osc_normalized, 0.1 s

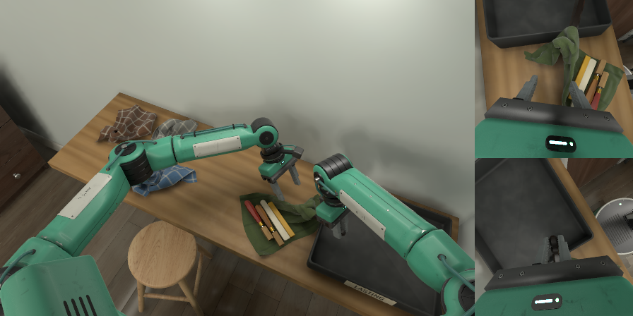R 585 -280 107, -15 -37 -92, -93 37 0, 18. L 671 -103 66, -15 -53 -83, -95 31 -3, 67. Base. Camera 133 -191 927, 53 26 -80, 44 -90 0

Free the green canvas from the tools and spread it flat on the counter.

[0.000, 0.000, 0.000, 0.000, 0.000, 0.000, 0.86, 0.003, -0.024, -0.013, 0.018, -0.021, 0.092, -0.12, 0.000, 0.000, 0.000]
